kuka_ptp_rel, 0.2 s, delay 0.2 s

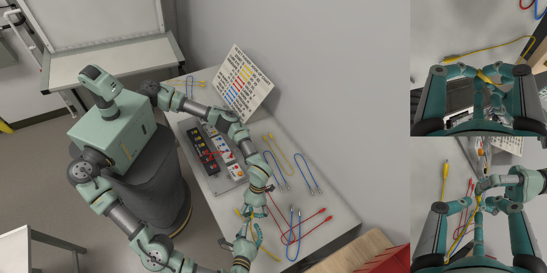R joints 69 20 -58 34 -80 100 90, 643 -77 106, -5 94 -33, 53 31 79, 29, tips 0 -23 147, 19 11 147, -19 11 147. L joints 79 11 -75 63 -123 88 15, 638 -28 79, 14 -38 -91, 98 -11 19, 11, tips 0 16 132, 11 -6 131, -10 -6 131. Torso joints 325. Base. Camera 564 -352 1044, -23 52 -82, 91 41 0

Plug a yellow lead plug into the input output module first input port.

R: PTP_REL {A1 -0.25, A2 -0.45, A3 0.09, A4 0.30, A5 0.07, A6 -0.85, A7 0.58}
R: GRIP(29.3)
L: GRIP(0.0)
